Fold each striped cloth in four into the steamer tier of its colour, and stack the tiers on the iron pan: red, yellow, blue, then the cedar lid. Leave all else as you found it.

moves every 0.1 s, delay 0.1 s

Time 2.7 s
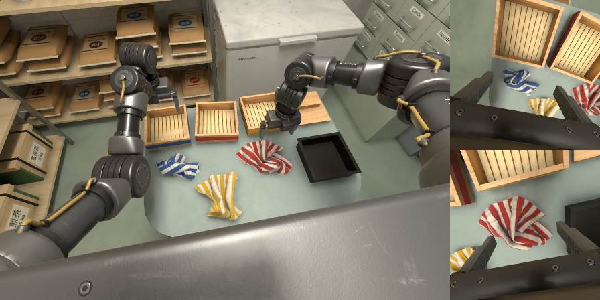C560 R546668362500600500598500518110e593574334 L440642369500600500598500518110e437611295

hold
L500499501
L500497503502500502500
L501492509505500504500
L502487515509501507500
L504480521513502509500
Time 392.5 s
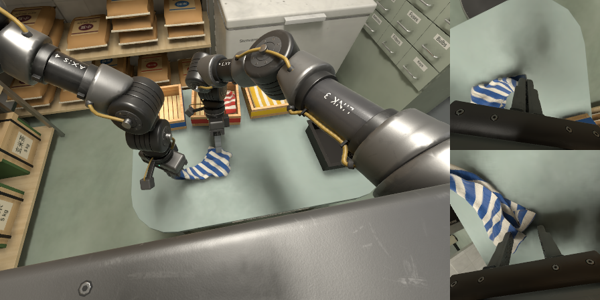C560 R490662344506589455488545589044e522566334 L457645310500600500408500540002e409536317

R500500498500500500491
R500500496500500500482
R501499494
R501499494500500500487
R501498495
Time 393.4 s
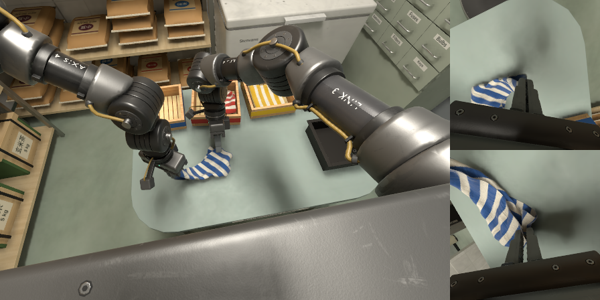C560 R491661341506589456488545589003e526565336 L457645310500600500408500540002e410536317

R500496498
R500496498
R500496498
hold
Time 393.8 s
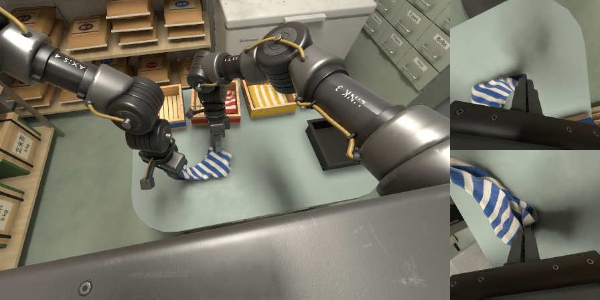C560 R491660340506589456488545589003e528564337 L457645310500600500408500540002e409536317

R500498500
R500499500
hold
hold
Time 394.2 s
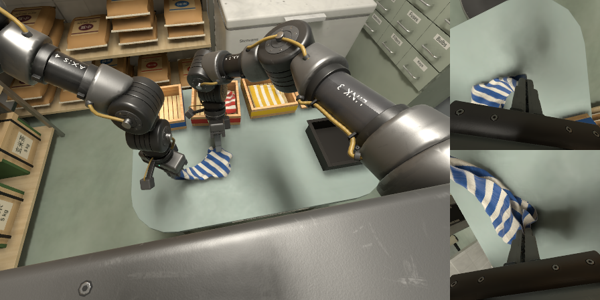C560 R491659340506589456488545589003e528563337 L457645310500600500408500540002e410536317

hold
R502496501503501500500
R504492502506501500500
R506486504509502500500
R507485504511502501500
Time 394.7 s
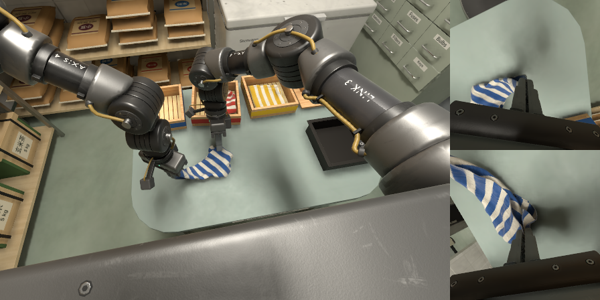C560 R492657341506592461489539591003e533561339 L457645310501600500408501540002e410536317

R507483504512503501500
R507484504512502501500e525480507
R506486504510502501500e517483506
R505489503507501501500e515488503
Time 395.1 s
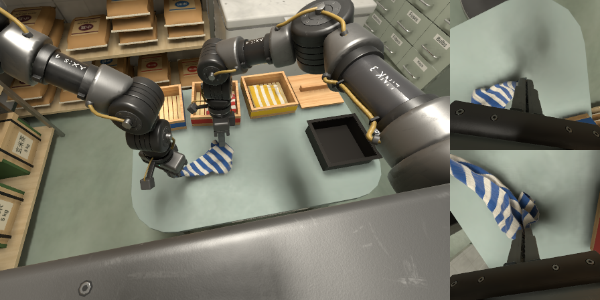C560 R494652342504597476492524597003e543555343 L457645310500600500408500540002e409537318

R502494501504501501500
hold
hold
hold
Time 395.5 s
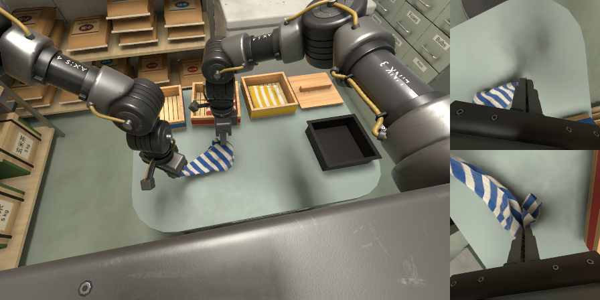C560 R495650343502598479492521597003e546554343 L457646310500600500408500540002e410537317

hold
R502495501501502499500 L499496503
R503491502503504499500 L498492506500501500500
R503487503505505499500 L497489509500502500500
R503486502505506500500 L497488509
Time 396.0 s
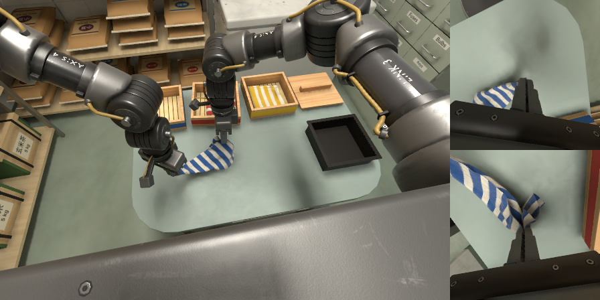C560 R496648343503598482496518598003e547552343 L456643312501600500409501541002e408535317

R503484502506507500500 L497487511500502501500
R504484503506507499500 L497487511500502501500
R504483503506507499500 L497486513500503500500
R504482503506507500500e506476501 L497485513500503500500
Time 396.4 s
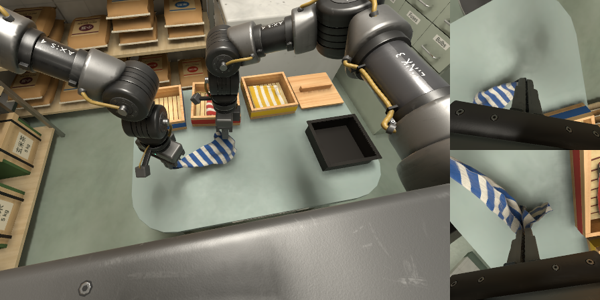C560 R497642344502599489504511599003e550549344 L455639316500600500410500543002e408531316

R504481503506508500500e505474500 L496484514
R504480503505508500500 L496484512500502500500
R504481502504508500500 L496484512500502500500
R504481503504508500500 L497484513500503500500
